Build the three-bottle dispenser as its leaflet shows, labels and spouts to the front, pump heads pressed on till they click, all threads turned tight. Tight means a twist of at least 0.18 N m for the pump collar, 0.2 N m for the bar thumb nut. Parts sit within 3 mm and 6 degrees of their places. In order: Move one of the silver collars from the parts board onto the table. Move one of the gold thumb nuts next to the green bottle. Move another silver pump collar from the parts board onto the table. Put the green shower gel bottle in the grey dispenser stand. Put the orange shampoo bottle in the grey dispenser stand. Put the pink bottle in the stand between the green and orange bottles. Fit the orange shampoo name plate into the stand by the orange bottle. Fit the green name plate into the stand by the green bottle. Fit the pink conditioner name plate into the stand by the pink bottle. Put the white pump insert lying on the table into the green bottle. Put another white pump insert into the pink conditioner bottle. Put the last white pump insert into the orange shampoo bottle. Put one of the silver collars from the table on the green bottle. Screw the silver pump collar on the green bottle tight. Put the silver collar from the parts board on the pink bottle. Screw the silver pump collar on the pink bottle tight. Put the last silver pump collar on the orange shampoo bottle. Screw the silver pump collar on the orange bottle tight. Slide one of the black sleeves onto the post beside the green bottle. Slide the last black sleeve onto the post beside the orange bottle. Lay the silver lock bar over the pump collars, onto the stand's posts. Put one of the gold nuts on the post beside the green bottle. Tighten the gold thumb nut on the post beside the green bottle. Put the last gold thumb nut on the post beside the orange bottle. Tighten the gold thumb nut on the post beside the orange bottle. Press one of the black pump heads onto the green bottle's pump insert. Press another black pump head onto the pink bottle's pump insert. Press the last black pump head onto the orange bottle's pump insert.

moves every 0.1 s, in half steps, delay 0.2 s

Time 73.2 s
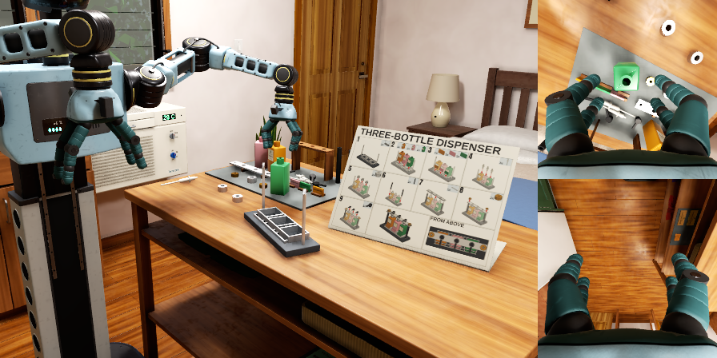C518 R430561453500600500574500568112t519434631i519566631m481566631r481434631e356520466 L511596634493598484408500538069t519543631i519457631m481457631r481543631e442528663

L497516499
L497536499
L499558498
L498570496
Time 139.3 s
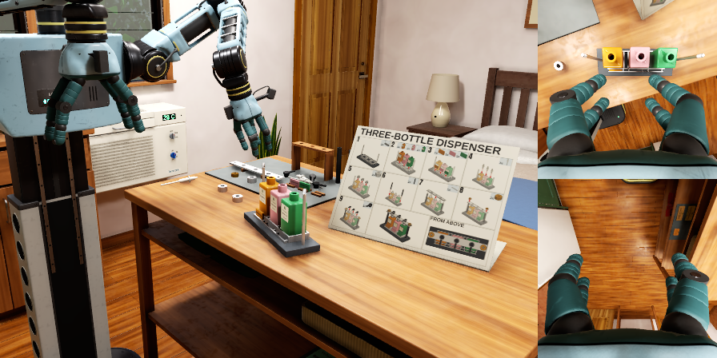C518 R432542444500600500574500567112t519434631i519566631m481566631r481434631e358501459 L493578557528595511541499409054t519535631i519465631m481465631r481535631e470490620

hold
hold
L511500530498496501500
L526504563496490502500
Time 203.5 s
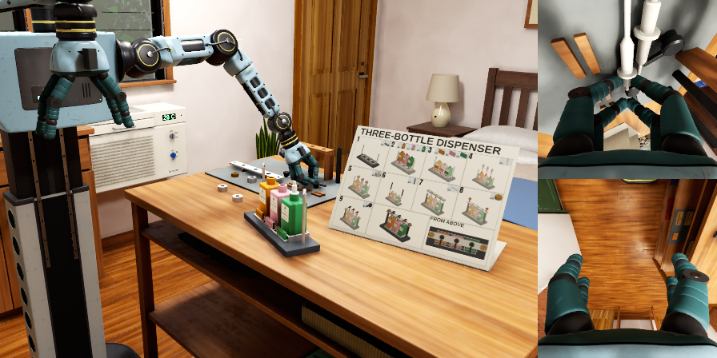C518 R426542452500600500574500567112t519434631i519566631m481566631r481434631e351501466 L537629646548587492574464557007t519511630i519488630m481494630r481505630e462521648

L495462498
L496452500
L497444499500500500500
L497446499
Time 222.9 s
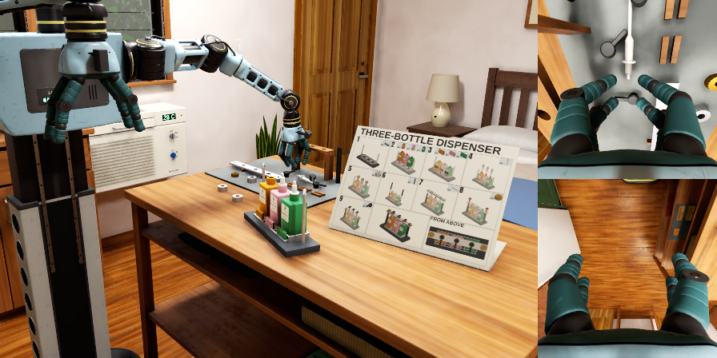C518 R433542444500600500574500567112t519434631i519566631m481566631r481434631e358501458 L525620669512599504422512439027t519521631i519479631m481479631r481521631e454527653

L503550501
L504556500
L503548501
L501532502
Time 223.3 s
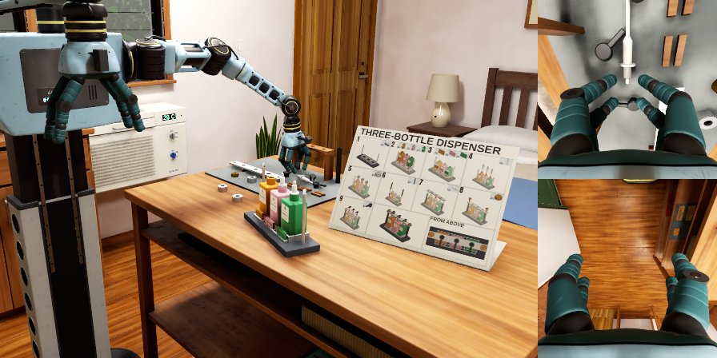C518 R433542444500600500574500567112t519434631i519566631m481566631r481434631e358501458 L526626669512599504421512440027t519521631i519479631m481479631r481521631e456529652

L499516503e511514490
hold
hold
hold
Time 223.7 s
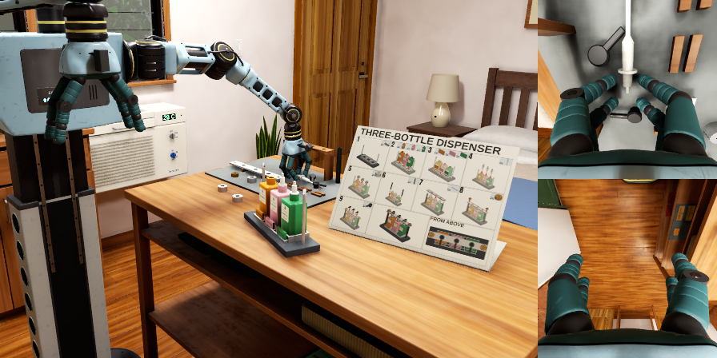C518 R433542444500600500574500567112t519434631i519566631m481566631r481434631e358501458 L527631669512599504421512440027t519521631i519479631m481479631r481521631e460531648

hold
Lr500501500
Lt500495500i500505500m500505500r500496500
hold
Lt500495500i500505500m500505500
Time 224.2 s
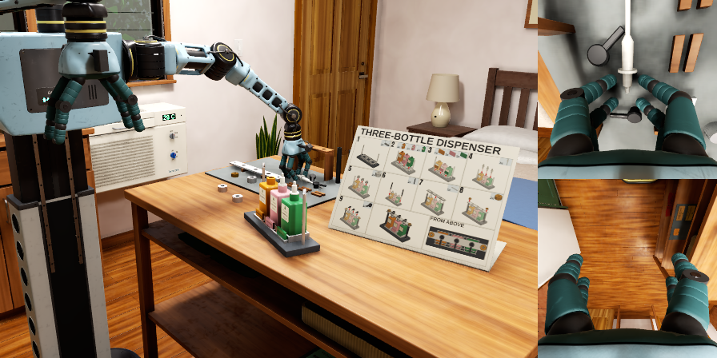C518 R433542444500600500574500567112t519434631i519566631m481566631r481434631e358501458 L526632669512599504421512440027t519521631i519479631m481479631r481521631e460532648

Lt500495500i500505500m500505500r500496500
Lt500495500i500505500m500505500r500496500
Lt500495500i500505500m500505500r500496500
Lt500495500i500505500m500505500r500496500
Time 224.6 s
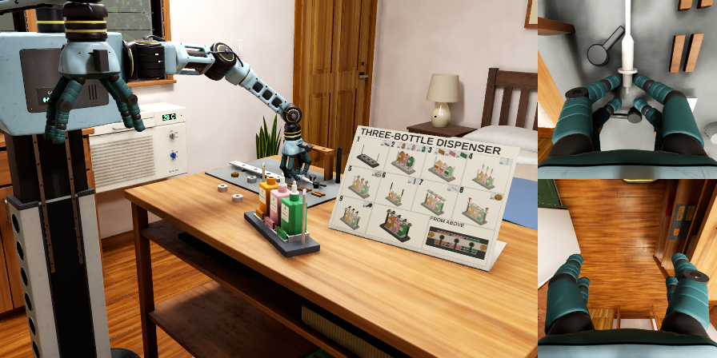C518 R433542444500600500574500567112t519434631i519566631m481566631r481434631e358501458 L526632669512599504421512440014t519514631i519485631m481485631r481516631e460532648

Lt500501500i500500499m500505500r500496500
Lt500501500m500505500r500496501
Li500500499m500505500r500496500
Lm500504500r500496500
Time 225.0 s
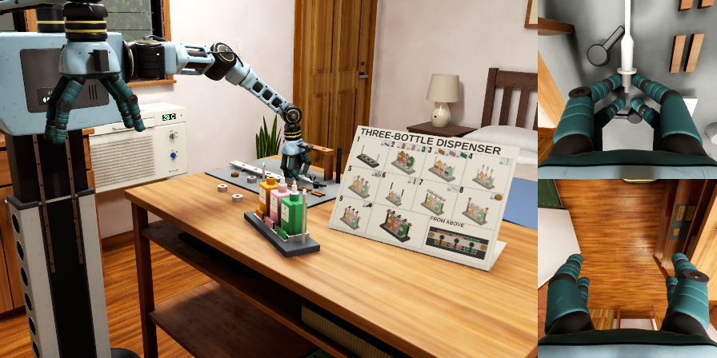C518 R433542444500600500574500567112t519434631i519566631m481566631r481434631e358501458 L527632669512599504421512440010t519513632i519486631m481491631r481512631e460532648

Li500499501m500503500r500495500
Li500499500r500495500
Lt500491497i500512496m500512494r500488495
Lt500482492i500525488m500525485r500477486
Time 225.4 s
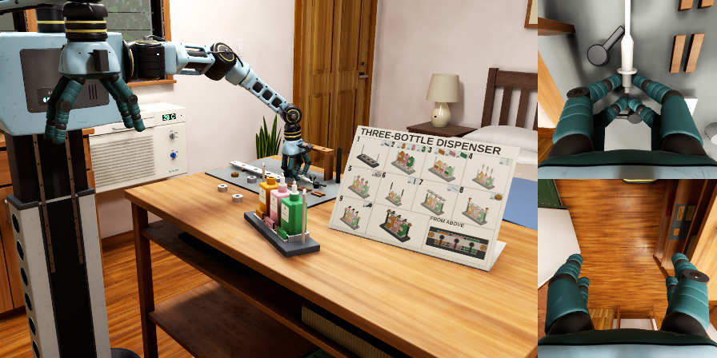C518 R433542444500600500574500567112t519434631i519566631m481566631r481434631e358501458 L527632669512599504421512440012t519513632i519485631m481494632r481508631e460532648

Lt500477487i500533480m500533476r500469477
hold
Li500532480
Lm500532477
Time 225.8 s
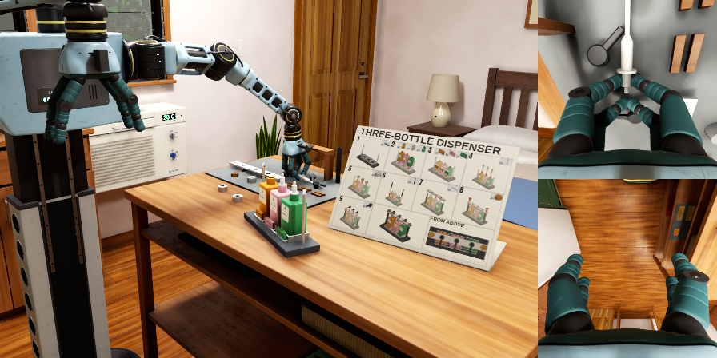C518 R433542444500600500574500567112t519434631i519566631m481566631r481434631e358501458 L527632669512599504421512440006t519510630i519488630m481496631r481505630e460532648

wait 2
L496496502
L497494504
L499490507
L500486509
L499480507
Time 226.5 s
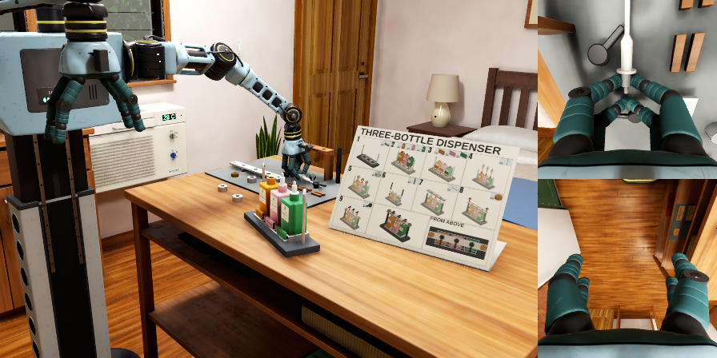C518 R433542444500600500574500567112t519434631i519566631m481566631r481434631e358501458 L527631670512599504421512440005t519509630i519488630m481496631r481505630e460532648

L497474504
L494468497496494500500
L487464489490486498500
L481462476478470498500
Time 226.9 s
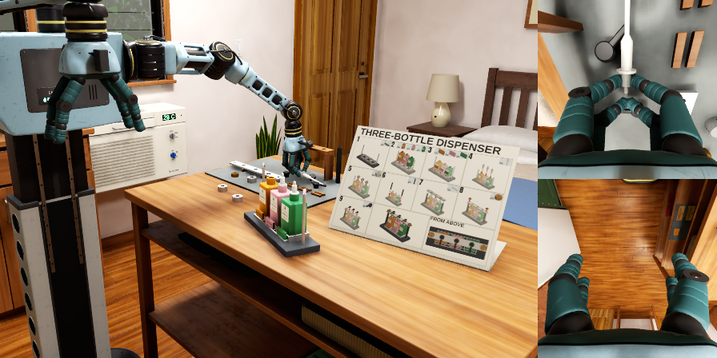C518 R433542444500600500574500567112t519434631i519566631m481566631r481434631e358501458 L527629671512599504421512440005t519509630i519488630m481496631r481505630e459532649

L473458465468454499500
L463452447454436503500
L455442431445424506500
L446430409435416513500
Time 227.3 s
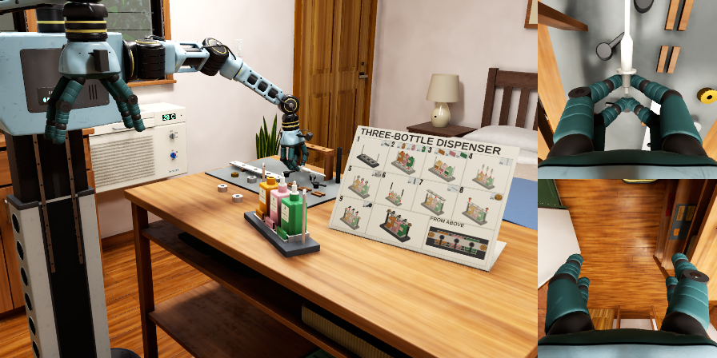C518 R433542444500600500574500567112t519434631i519566631m481566631r481434631e358501458 L524623667513599495433505426005t519509630i519488630m481496631r481505630e454529653

L442420393431412520500e418478533
L441412377429412528500e420478528
L441410368430416534500
L445408364431422540500t500480490i500533479
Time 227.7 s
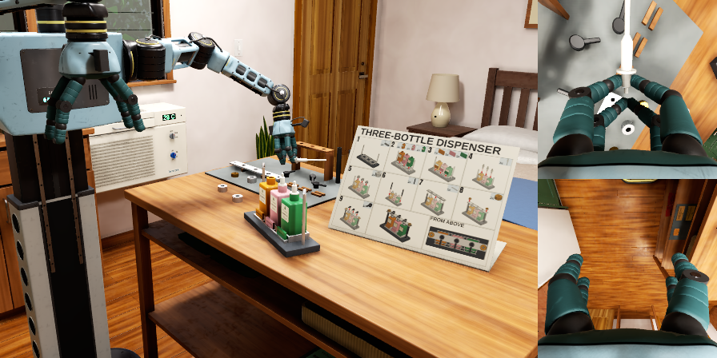C518 R433542444500600500574500567112t519434631i519566631m481566631r481434631e358501458 L517612652515594469473473407005t519509630i519488630m481496631r481505630e443525659

L450408359433426544500
L455408357434432550500
L459410355433436553500
L465412354433440557500
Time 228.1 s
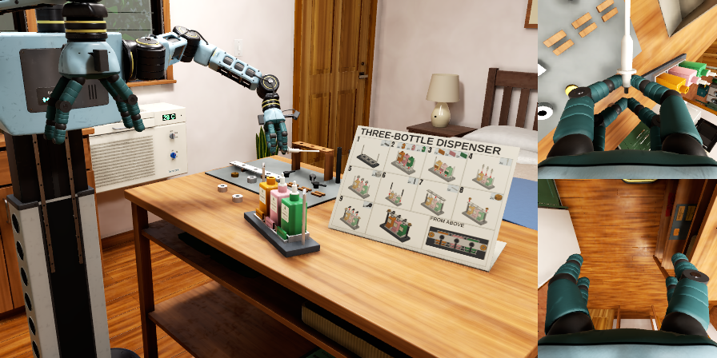C518 R433542444500600500574500567112t519434631i519566631m481566631r481434631e358501458 L509600633516583446515444418005t519509630i519488630m481496631r481505630e431520662

L469412354431442563500
L475414353430446570500
L481418354427450576500
L486424361425454582500e516524501
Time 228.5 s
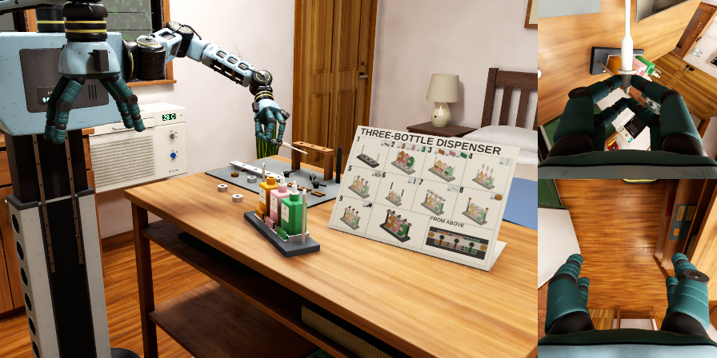C518 R433542444500600500574500567112t519434631i519566631m481566631r481434631e358501458 L504583606517562424562433459005t519510630i519488630m481496631r481505630e426516662

L492432371425460586500
L496444387426468588500
L500456405431476583500
L502472429446484566500
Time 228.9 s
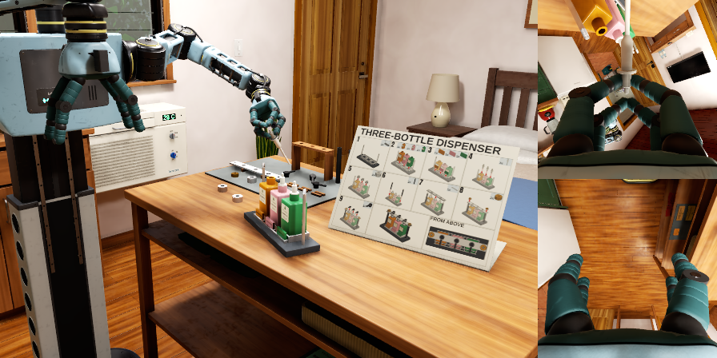C518 R433542444500600500574500567112t519434631i519566631m481566631r481434631e358501458 L502571584516536408592460500005t519510630i519488630m481496631r481505630e428518662

L501484454465490545500
L501494475480494526500
L496498488490498512500
hold
